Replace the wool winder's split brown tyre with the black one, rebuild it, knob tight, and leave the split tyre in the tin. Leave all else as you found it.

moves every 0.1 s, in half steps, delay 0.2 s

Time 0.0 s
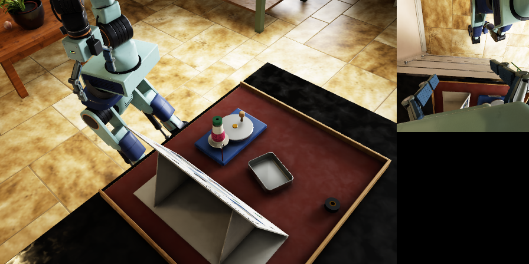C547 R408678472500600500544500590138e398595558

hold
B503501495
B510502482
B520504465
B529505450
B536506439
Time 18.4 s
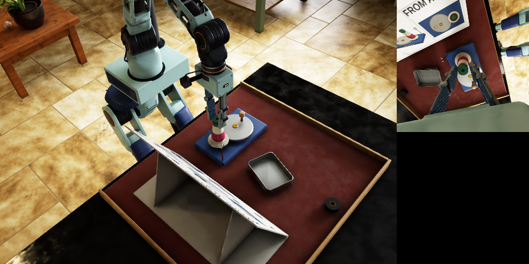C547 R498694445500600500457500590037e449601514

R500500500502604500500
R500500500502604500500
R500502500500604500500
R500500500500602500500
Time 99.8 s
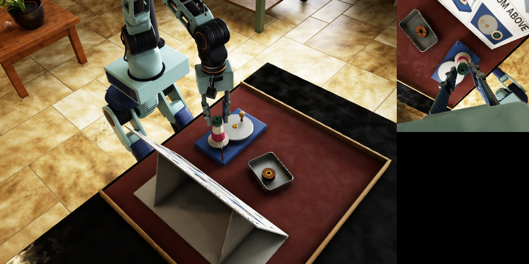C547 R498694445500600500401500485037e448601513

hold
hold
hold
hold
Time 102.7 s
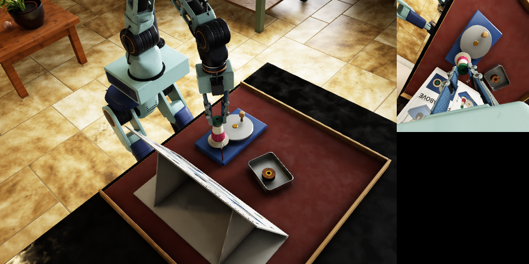C547 R498694445500600500599501487027e456601518

R498500498500604500500
R498500498500604500500
R498500498500604500500
R498500498500604500500
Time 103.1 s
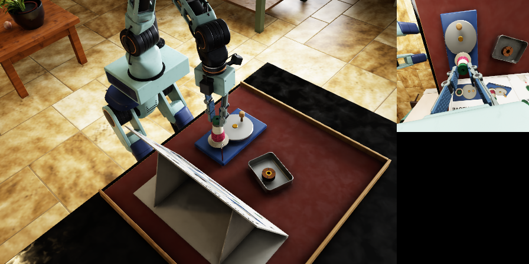C547 R498694445500600500568501427027e457601519

R498500498500604500500
R498500498500604500500e518504509
R498502498500606500500
R498502498500602500500
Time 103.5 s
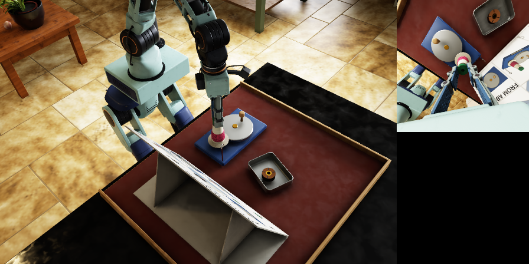C547 R498694445500600500487500401027e460602520

R498500498500570500500
R498500498500528500500
hold
hold
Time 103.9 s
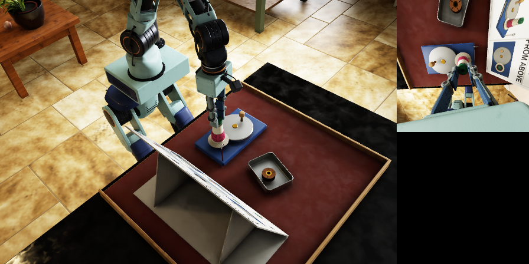C547 R498694445500600500441500420027e462602522

R498500498500500502514
R498500498500500502510
R500502500500498500500
hold
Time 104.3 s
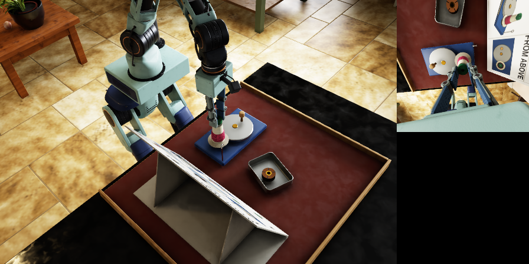C547 R498694444500600500440500420038e462602522

R500500502500482500500
R500500500500444500500
R500500500500410500500
R500500498500398500500
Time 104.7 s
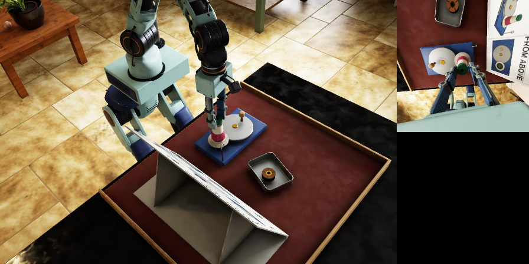C547 R498694445500600500456500410037e462602521

R502500500500396500500
R500500500500396500500
R500498500500398500500
R500498500500396500500
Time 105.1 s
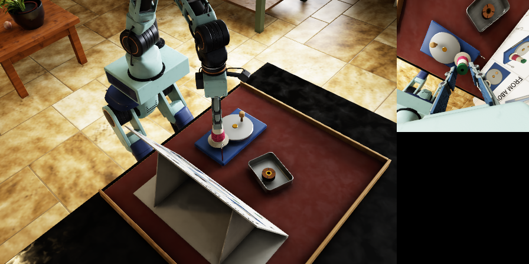C547 R498694445500600500532500405037e459601520

R500500500500394500500
R500500500500396500500
R500500500500396500500
R500500500500396500500
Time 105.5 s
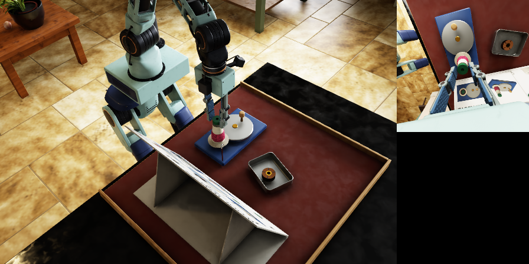C547 R498694445499600500585501448037e457601518

R500500500500396500500
R500500500500398500500
R500500500500398500500
R500500500500396500500
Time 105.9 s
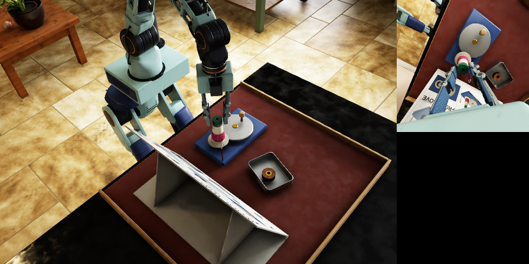C547 R498694444499600500597501523037e455601517

R500500500500396500500
R500500500500396500500
R500500500500396500500
R500500500500396500500
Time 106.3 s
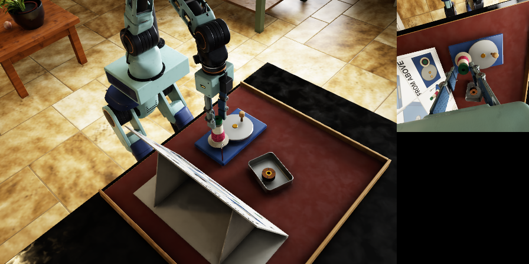C547 R498694444500600500544500590037e453601516

R500500500500396500500
R500500500500396500500
R500500500500396498500
R500500500500396498500
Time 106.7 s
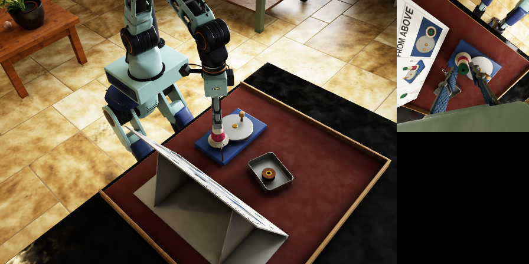C547 R498694444500600500468500595037e451601515

R500500500498396500500
R500500500498396500500
R500500502500396500500
R500500500500396500500
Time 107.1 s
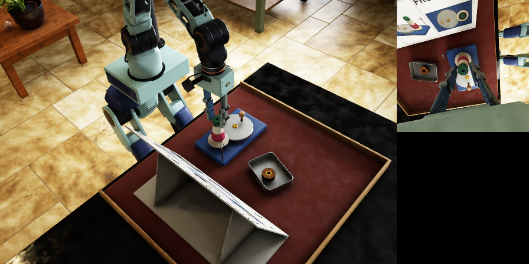C547 R498694444500600500415500553037e449601514

R500500500500412500500
R500500500500452500500
hold
hold
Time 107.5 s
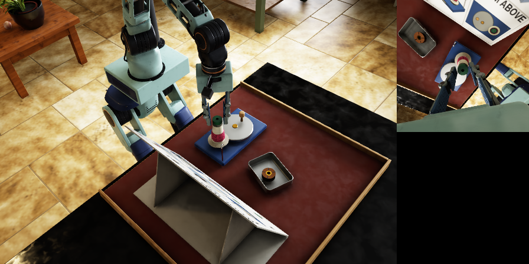C547 R498694445500600500401500487037e448601512

R500500500500500500484
hold
hold
hold
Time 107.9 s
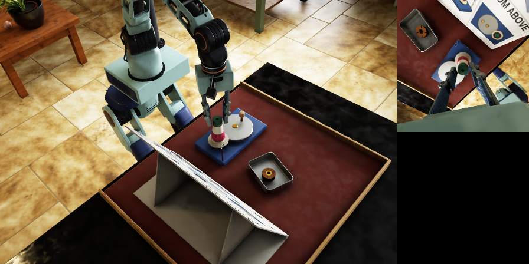C547 R498694445500600500401500485034e448601512

hold
hold
R498500500500518500500
R498500500500558500500
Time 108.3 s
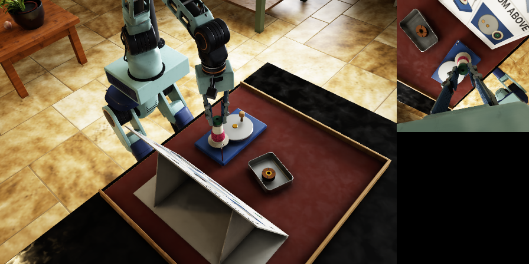C547 R498694445500600500401500485027e448601512

R500500500500590500500
R500500500500600500500
R500500500500602500500
R500500498500604500500
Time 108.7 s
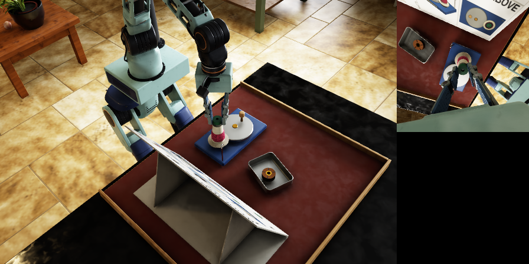C547 R498694445500600500409500542027e449601514

R500500498500604500500
R500500498500604500500
R500500498500592500500
R500500498500566500500
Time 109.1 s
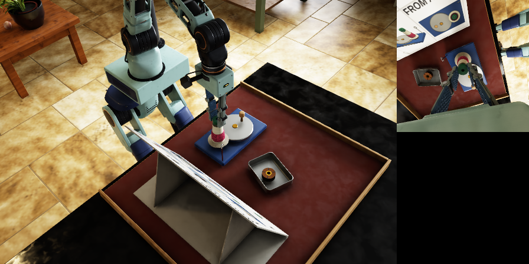C547 R498694445500600500465500594027e451601515

R500500498500544500500
R500500498500536500500
R500500498500536500500
R500500498500534500500
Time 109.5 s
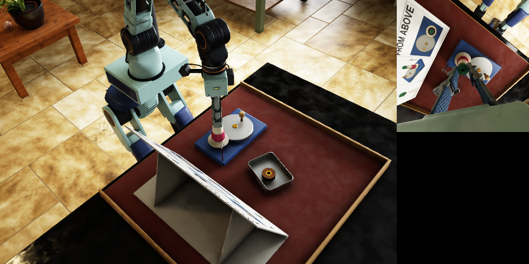C547 R498694445500600500501500600027e452601515

R500500498500544500500
R500500498500572500500
R500500498500594500500
R500500498500602500500
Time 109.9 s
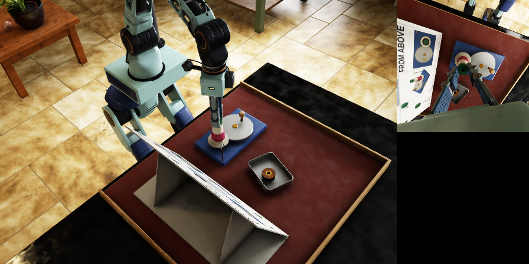C547 R498694445500600500543501590027e452601516

R500500498500602500500
R500500498500604500500
R500500498500604500500
R500502498500604500500
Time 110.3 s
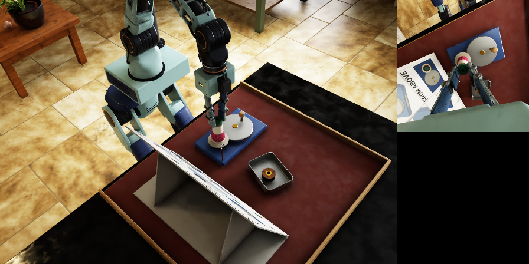C547 R498694445499600500590501544027e454601517

R498502498500604498500
R498502498500602498500
R498502498500604500500
R498502498500606500500
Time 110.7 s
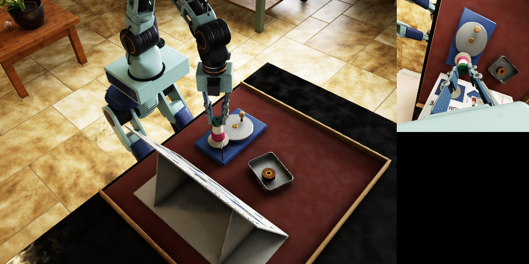C547 R498694445500600500595500468027e456601518

R498502498500604500500
R498502498500604500500e517502507
R498502498500604500500
R498502498500604500500
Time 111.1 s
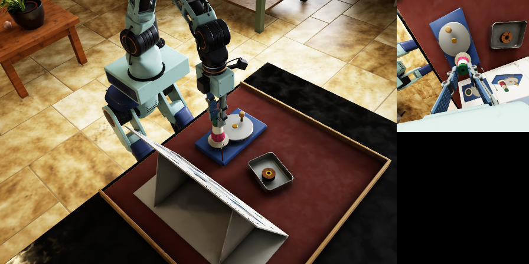C547 R498694445500600500535500406027e459601519

R498502498500604500500
R498502498500604500500
R498502498500588500500
R498502498500548500500
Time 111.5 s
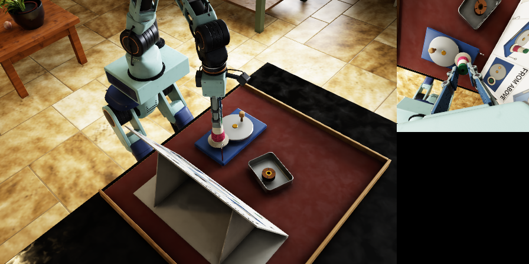C547 R498694445500600500458500409027e462602521

hold
hold
R500500500500500500500
hold
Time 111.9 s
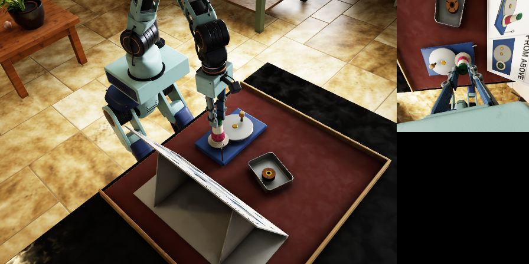C547 R498694445500600500440500420027e462602522

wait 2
R500500498500500500514
R500500500500500500510
R500500500
hold
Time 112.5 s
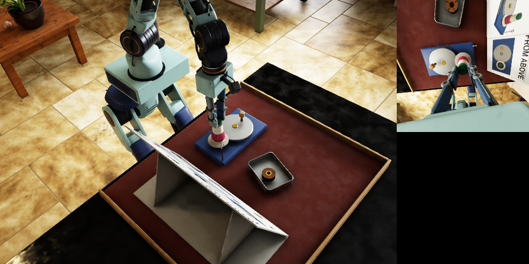C547 R498694445500600500439500421037e462602522

R500500500500498500500
R500500500500470500500
R500502500500430500500
R498500498500404500500
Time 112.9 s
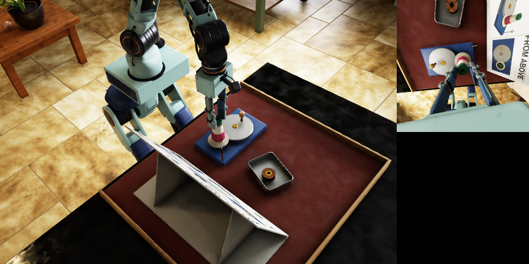C547 R498695445500600500453500412037e462602521

R498500500500396500500
R500500500500396500500
R500500500500396500500
R500500500500398500500
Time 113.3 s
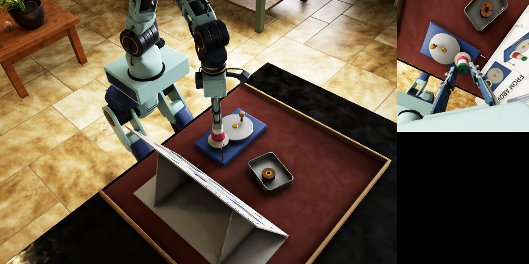C547 R498695445500600500528500404037e459601520

R500500500500396500500
R500500500500396500500
R500500500500396500500
R500500500500396500500
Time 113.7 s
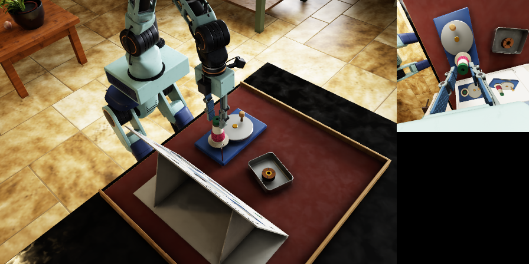C547 R498695445499600500588501452037e457601518

R500500500500396500500
R500500500500396500500
R500500500500398500500
R500500500500396498500
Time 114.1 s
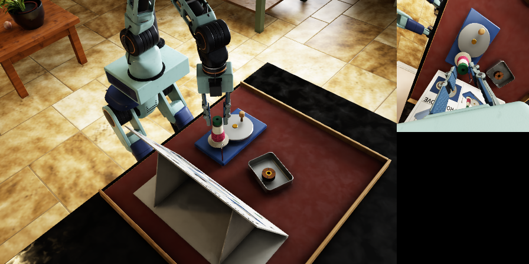C547 R498695445499600500598501519037e455601517

R500500500500394498500
R500500500498396500500
R500500500498396500500
R500500500500396500500
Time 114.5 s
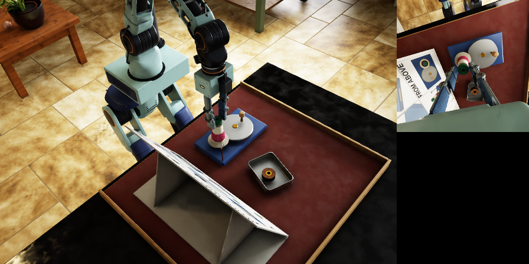C547 R498695445500600499548501588037e453601516

R500500500500398500500
R500500500500424500500
R500500500500466500500
R500500500500492500500
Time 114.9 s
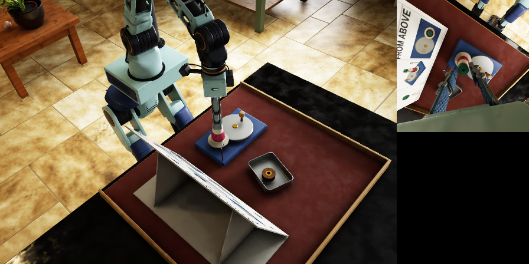C547 R498695445500600500486500599037e451601515

R500500500500500500482
hold
hold
hold
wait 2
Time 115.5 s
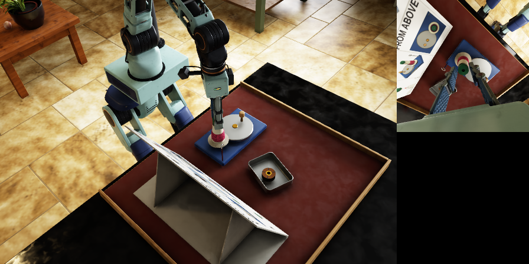C547 R498695444500600500486500599037e451601515

hold
hold
hold
R500500498500526500500
